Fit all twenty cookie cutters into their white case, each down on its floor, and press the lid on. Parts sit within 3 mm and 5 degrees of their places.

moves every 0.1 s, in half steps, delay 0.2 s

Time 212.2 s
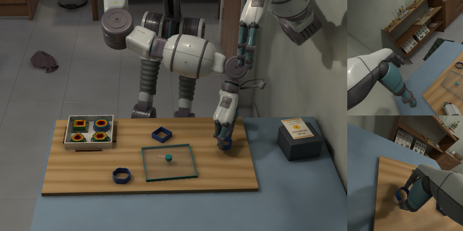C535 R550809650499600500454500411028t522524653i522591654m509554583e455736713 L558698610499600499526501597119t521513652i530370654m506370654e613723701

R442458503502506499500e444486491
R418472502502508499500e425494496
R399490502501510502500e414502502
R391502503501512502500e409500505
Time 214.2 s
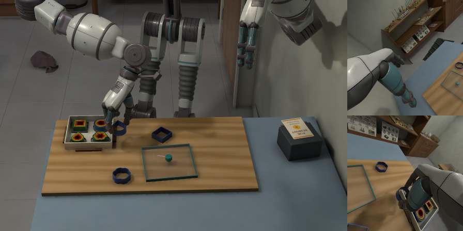C535 R454799654499600500428500431029t522524653i522591654m509554581e377714726 L558698611499600499526501597119t521513652i530370654m506370654e613723701

R396500504500510500500
R408500503498510501500
R427502503500508500500
R452512501
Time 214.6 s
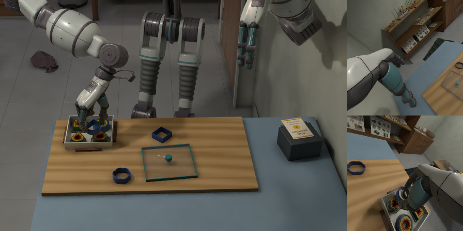C535 R432799654499600501423500437029t522524653i522591654m509554581e364710736 L558698610499600499526501597119t521513652i530370654m506370654e613723701

R473524501500504500500
R487534500
R496530499
R500518500
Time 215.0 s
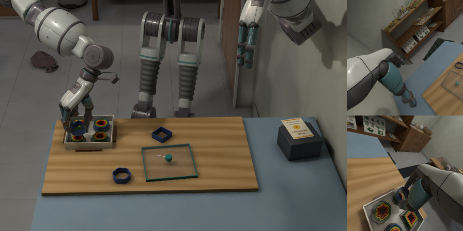C535 R421801655500600501420500440029t522524653i522591654m509554581e359710741 L558698611499600499526501597119t521513652i530370654m506370654e613723701

hold
hold
R500500500
hold
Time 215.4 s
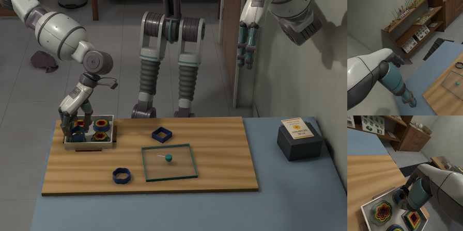C535 R420806655500600501420500441029t522524653i522591654m509554581e359712741 L558698610499600499526501597119t521513652i530370654m506370654e613723701

R500502500501498502500
R500504500501496504500
R500504500
R500504500
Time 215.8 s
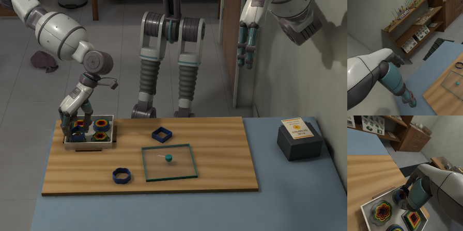C535 R420806655499600501420499440029t522524653i522591654m509554581e359712741 L558698611499600499526501597119t521513652i530370654m506370654e613723701

R500506500
R500510500
R500512500
R499512503498498501500
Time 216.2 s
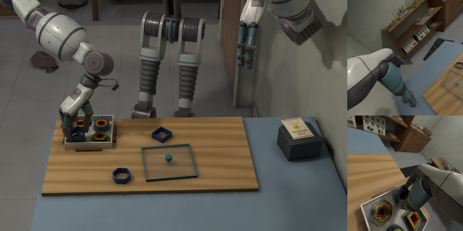C535 R420807655498600501421499439029t522524653i522591654m509554581e360712741 L558698611499600499526501597119t521513652i530370654m506370654e613723701

R499510503
R498510501
R500510500
R500510500
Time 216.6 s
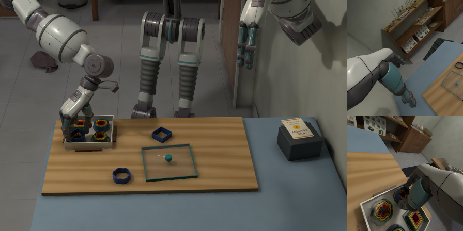C535 R420809655498600500421498438029t522524653i522591654m509554581e360714741 L558698611499600499526501597119t521513652i530370654m506370654e613723701

R500506500
hold
hold
Rt500504500i500496500m500501499
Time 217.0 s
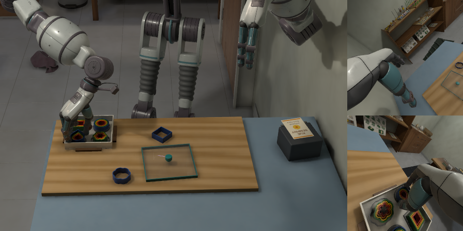C535 R420811655498600500421498438029t522524653i522591654m509554581e360714741 L558698610499600499526501597119t521513652i530370654m506370654e613723701

Rt500501500i500499500m500501500
Rt500499500i500500499m500499500
Ri500501500m500499501
Rt500499500i500501500
Rt500499500i500501500
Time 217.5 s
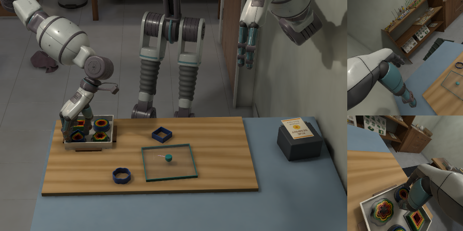C535 R420811655498600500421498438030t522523653i522592654m509555581e360714741 L558698611499600499526501597119t521513652i530370654m506370654e613723701

Rt500498500i500502500
hold
hold
hold
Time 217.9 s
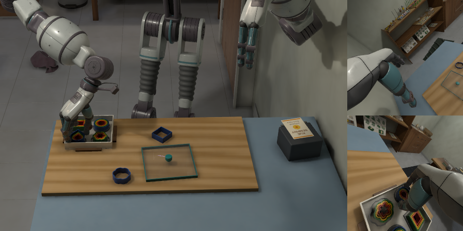C535 R420811655498600500421498438032t521521653i522593654m509554582e360714741 L558698611499600499526501597119t521513652i530370654m506370654e613723701

R500482500t500498500i499504500
R502462499t500494500i499510500m500500505
R504450494t500492500i500511500m500500507
R509456489502500499500i500506500m500500508
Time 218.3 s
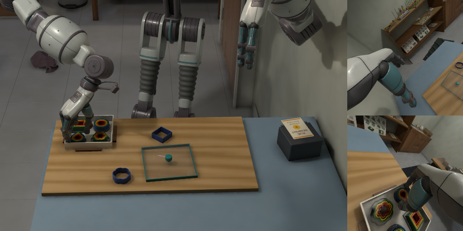C535 R420809655498600500421498438035t521519653i521596654m509554582e360714741 L558698610499600499526501597119t521513652i530370654m506370654e613723701

R523466475502498499500m500500506
R538474458500496500500
R555486439500496500500
R568494426500496500500
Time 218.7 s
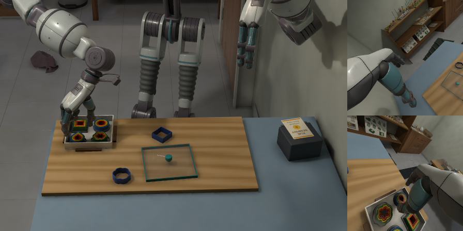C535 R423800652498600501422499438046t521512653i521604654m509554591e360710739 L558697611500600499526501597119t521513652i530370654m506370654e613723701

R574500420499494498500
R574500420499494498500
R572498421499494498500m500501501
R572498421497494499500
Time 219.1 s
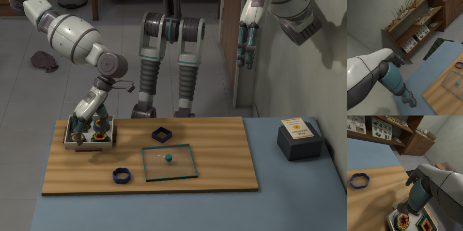C535 R437799636499600501424500435046t521512653i521604654m509554592e373710728 L558698610500600499526501597119t521513652i530370654m506370654e613723701

R572500421497494499500
R573500423497494499500
R562500433
R549502445498496501500
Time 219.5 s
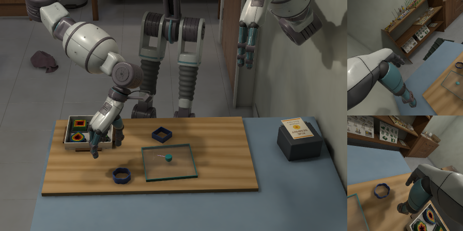C535 R452799620500600501427501432047t521512653i521604654m509555593e390711717 L558698611500600499526501597119t521513652i530370654m506370654e613723701

R532518464
R520534478
R507546489
R503544495497498499500
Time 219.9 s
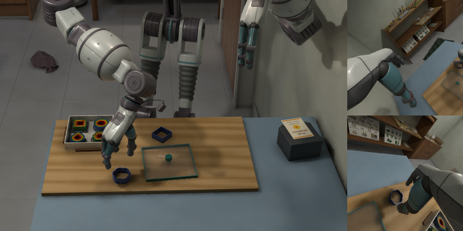C535 R461801610499600501428500430047t521512653i521604654m509555593e405712710 L558698611500600499526501597119t521513652i530370654m506370654e613723701

R499526498
hold
R500500500
hold
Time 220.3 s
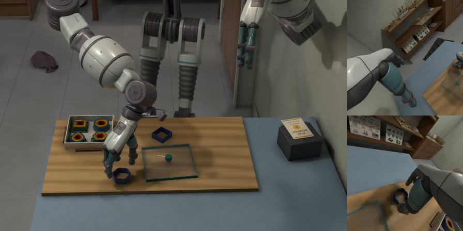C535 R462808609500600501429500430047t521512653i521604654m509555593e409717710 L558698610499600499526501597119t521513652i530370654m506370654e613723701

hold
hold
R500512500500502500500
R500522500
R501528502
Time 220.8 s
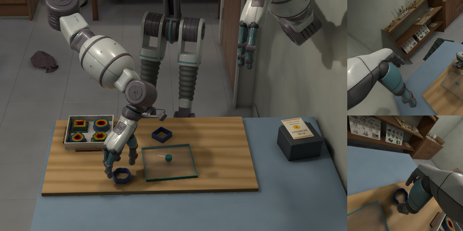C535 R462808609500600500429500430047t521512653i521604654m509555593e409717711 L558698611499600499526501597119t521513652i530370654m506370654e613723701

R500520500498500501500
R499512498
hold
hold
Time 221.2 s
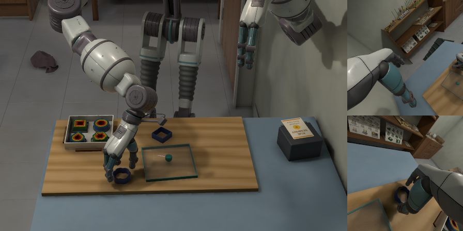C535 R462813609500600500428500430047t521512653i521604654m509555593e410719711 L558698611499600499526501597119t521513652i530370654m506370654e613723701

hold
Rt500505500i500496500
Rt500506500i500493500
Rt500506500i500495500
Rt500505500i500495500
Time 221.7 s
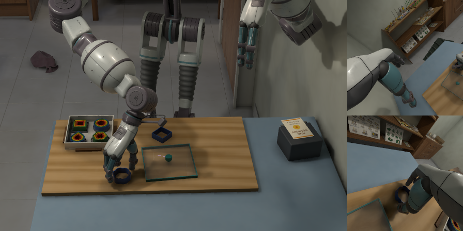C535 R462813609500600500428500430043t521514653i521602654m509555593e411719711 L558698611499600499526501597119t521513652i530370654m506370654e613723701

Ri500495500
Rt500503500
Rt500502500i500498500m500500499
Rt501505500i501495500m500499496
hold
Rt501507500i501494500m500500496
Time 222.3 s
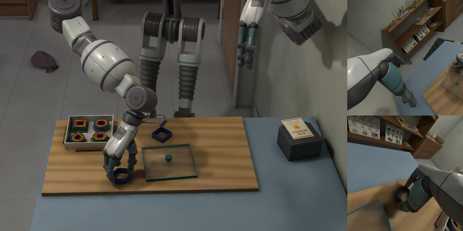C535 R462813609500600500428500430036t521519653i521596655m509555593e411719711 L558698611499600499526501597119t521513652i530370654m506370654e613723701

Rt500507499m500500496
Rm500500496
Ri501493499m500500496
R500490500
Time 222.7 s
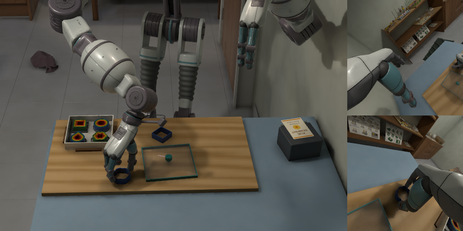C535 R462813609500600500428500430035t522520653i522596655m509554588e411719711 L558698611499600499526501597119t521513652i530370654m506370654e613723701

R500472500t500506500m500500497
R499456503e480484503
R497450509m500501497
R488454527500498500500
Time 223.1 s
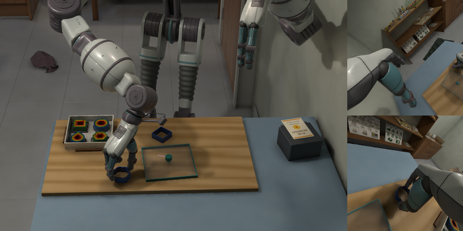C535 R462811609500600500428499430035t522519653i522595655m509554583e410718711 L558698610499600499526501597119t521513652i530370654m506370654e613723701

R479454545500496500500
R467466566502496499500
R457482586502494499500
R452496601502494499500
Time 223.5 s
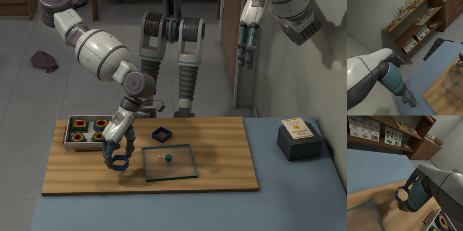C535 R460801614500600499429499429035t521519653i522595655m509555580e401714713 L558698610499600499526501597119t521513652i530370654m506370654e613723701

R449502606502494499500
R451502605502492499500
R451502605503492501500
R455504598503494501500
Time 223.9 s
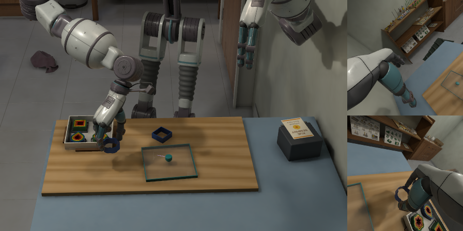C535 R450799633500600498432499427035t521519653i522595655m509555580e382711722 L558698611499600499526501597119t521513652i530370654m506370654e613723701

R462502580502496499500
R473510558502496499500
R483522537
R492534522
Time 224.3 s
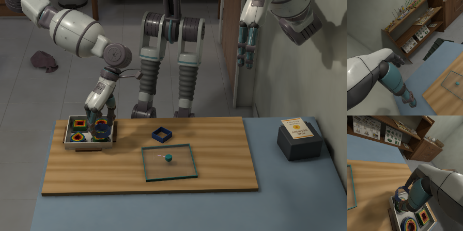C535 R441799652500600498436499424035t521519653i522595655m509555580e366710733 L558698611499600499526501597119t521513652i530370654m506370654e613723701

R496534508503500501500
R498526501
hold
R501504502
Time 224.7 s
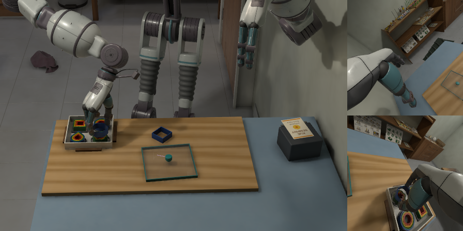C535 R439804658500600499436499423035t521519653i522595655m509555580e364712737 L558698611499600499526501597119t521513652i530370654m506370654e613723701

hold
hold
hold
hold
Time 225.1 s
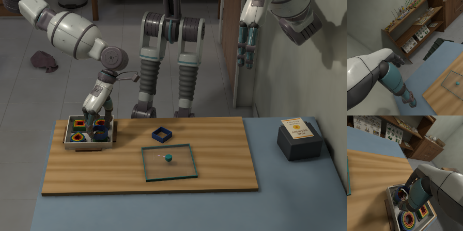C535 R439806658499600500436499423035t521519653i522595655m509555580e364713737 L558698611499600499526501597119t521513652i530370654m506370654e613723701

R500500500501500497500
R500502500501502496500
R499502498501502496500
R500504500
R499506498t502507499i500495499
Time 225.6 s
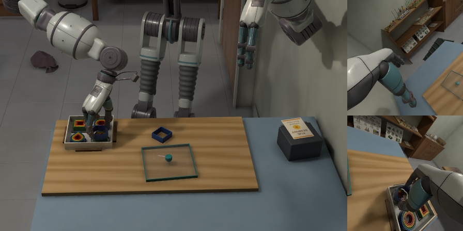C535 R439806658501600500436501423035t521519653i522595655m509555580e364713737 L558698611499600499526501597119t521513652i530370654m506370654e613723701

R500510500
R500512500
R500512500
R499510498
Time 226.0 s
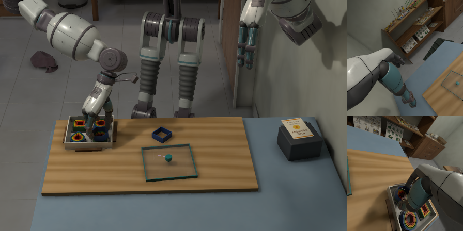C535 R439808658502600500436501423035t523520653i521596654m509555580e364714737 L558698611499600499526501597119t521513652i530370654m506370654e613723701

R501510497t499506500i500493500
R502510499
R500512500
hold
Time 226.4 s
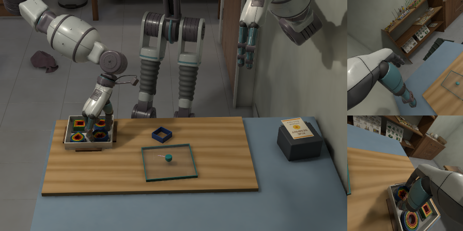C535 R439810657502600500436501423035t522520653i521596655m509555580e364715737 L558698611499600499526501597119t521513652i530370654m506370654e613723701

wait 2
Rt500505499i500495499
Rt500502500i500498500
Rt500499500i500501500
hold
Rt500499500i500501500
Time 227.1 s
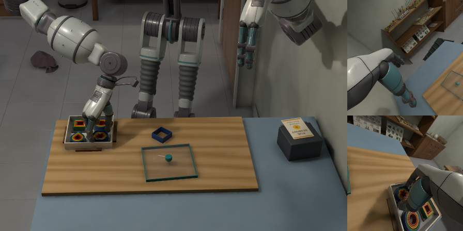C535 R439811657502600500436501423036t522519653i521596655m509555580e365716737 L558698611499600499526501597119t521513652i530370654m506370654e613723701

Rt500499500i500501500
Rt500497500i500503500
Rt500497500i500503500
Rt500498500m500499504
Ri500502500
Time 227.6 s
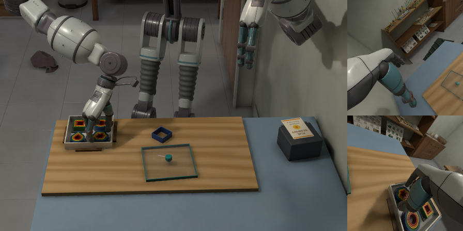C535 R439811657502600500436501423040t522517654i521599655m509555580e365716737 L558698611499600499526501597119t521513652i530370654m506370654e613723701

Ri500502500
hold
hold
R500482500i501503500
R502462499
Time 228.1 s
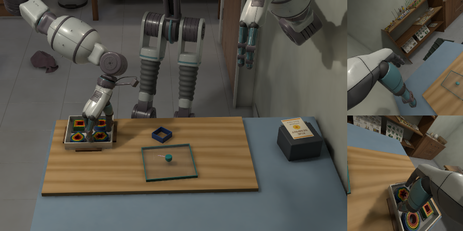C535 R439811658502600500436501423041t522515654i521599655m509554584e365716737 L558698611499600499526501597119t521513652i530370654m506370654e613723701

R506450500i500503500
R516454503i499500500m500500504
R538464506i500499500m500500506
R562474509i500498500m500500506
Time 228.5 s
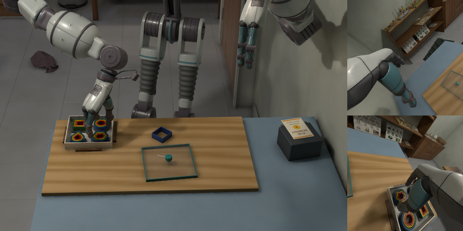C535 R440804658502600500436501423043t522515654i522602655m509554584e363713737 L558698611499600499526501597119t521513652i530370654m506370654e613723701

R588488510501498502500m500500504
R606496513m500500503
R615500514
R617500515501500502500
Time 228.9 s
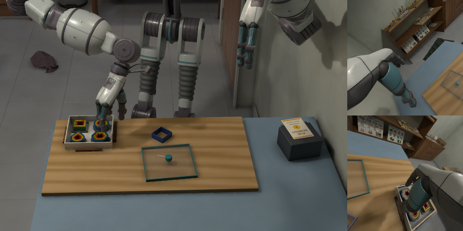C535 R454799659501600500436501423042t522515654i521601655m509554592e369712732 L558698611500600499526501597119t521513652i530370654m506370654e613723701

R617500515
R613500517e595492445
R596500514e585482450
R577500508501498502500e569492466
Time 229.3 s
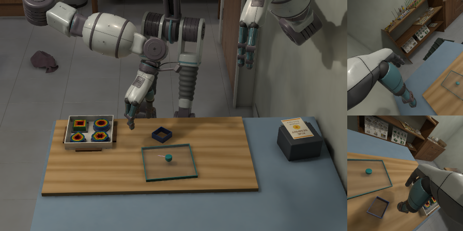C535 R478799662501600500436501423042t522515654i521601655m509554593e387717721 L558698611500600499526501597119t521513652i530370654m506370654e613723701

R551522508
R533534504
R513544502
R507542502
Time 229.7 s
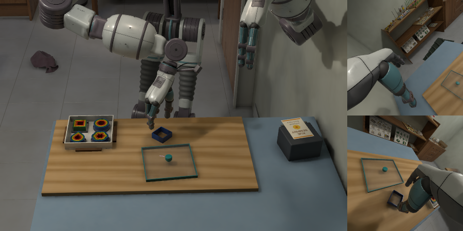C535 R492801664499600501437500422042t522515654i521600655m509554593e402716713 L558698611499600499526501597119t521513652i530370654m506370654e613723701

R500526500
R500510500
hold
R500500500
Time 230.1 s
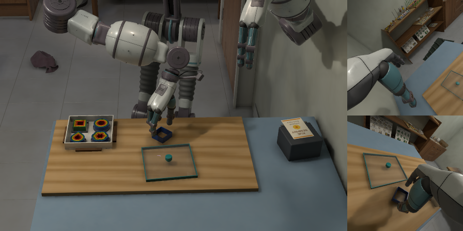C535 R494808665500600501437500422042t522515654i521600655m509554593e405720713 L558698610499600499526501597119t521513652i530370654m506370654e613723701

R500502500
R500510500
R502520499498500501500
R502526499
R500522500
